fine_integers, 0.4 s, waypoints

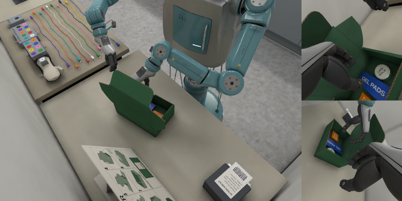R 470 -204 975, 25 4 -97, 32 94 12, 43, tips 15 17 124, 21 75 125, 4 76 125. L 486 -11 942, 10 2 -99, -92 38 -8, 44, tips 15 -17 125, 21 -76 126, 4 -77 125. Base. Camera 864 461 1700, -40 -43 -81, -65 75 -8
46961,-20428,97506,4895,28591,1227,4338,1525,1699,12415,2063,7519,12513,443,7556,12529,48599,-1131,94174,-17038,25253,-577,4436,1523,-1705,12466,2117,-7620,12556,404,-7663,12503,0,0,0

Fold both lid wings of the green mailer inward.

48453,-18312,100097,-2172,27967,917,4129,1524,1835,12433,2162,7514,12541,394,7523,12553,47861,3414,95837,-9859,27286,-9,4196,1522,-1836,12466,2116,-7482,12544,425,-7555,12504,-1,0,1
